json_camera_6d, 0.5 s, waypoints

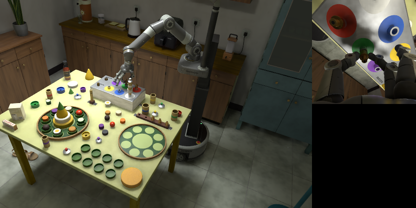R -263 -205 2102, -14 79 59, -89 15 -43, 22, tips 0 -24 176, 30 95 176, 0 21 178, -30 97 176. Base. Camera 2133, 8 -79 -60
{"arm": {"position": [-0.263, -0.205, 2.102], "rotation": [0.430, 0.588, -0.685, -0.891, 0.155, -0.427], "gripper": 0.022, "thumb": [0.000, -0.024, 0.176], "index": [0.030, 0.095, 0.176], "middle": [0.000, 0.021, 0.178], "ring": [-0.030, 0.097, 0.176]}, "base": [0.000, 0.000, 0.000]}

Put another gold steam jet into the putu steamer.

{"arm": {"position": [-0.265, -0.194, 2.111], "rotation": [0.430, 0.587, -0.685, -0.891, 0.156, -0.426], "gripper": 0.007, "thumb": [0.000, -0.015, 0.172], "index": [0.030, 0.095, 0.176], "middle": [0.000, 0.007, 0.173], "ring": [-0.030, 0.098, 0.175]}, "base": [0.000, 0.000, 0.000]}
